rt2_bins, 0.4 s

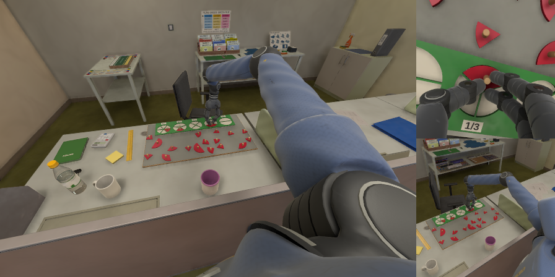R 896 -594 47, -11 15 -98, 16 98 14, 1, tips 0 -12 176, 15 16 179, -15 9 177. Base. Head -34 42. Camera 127 -54 725, 62 -41 -67, -55 -83 0

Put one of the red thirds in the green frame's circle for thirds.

0 124 129 144 126 125 125 227 128 122 128 128 130 128 128 133 129 128 128 128 128 128
